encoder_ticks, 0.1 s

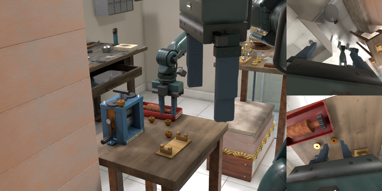R joints 83 78 -111 110 -102 65 -14, 364 -387 58, 0 0 -100, -76 65 0, 38. L joints -27 132 33 84 127 -92 17, 455 382 414, 0 0 -100, 0 -100 0, 110. Torso joints 419. Base. Camera 577 769 561, -10 -93 -35, -99 12 -4
2994,2933,788,3303,891,2786,1889,38,1740,3551,2423,3003,3488,998,2237,110,419,0,0,2048

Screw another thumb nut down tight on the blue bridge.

3005,2933,776,3301,895,2785,1875,38,1740,3550,2423,3003,3488,998,2236,110,419,0,0,2048
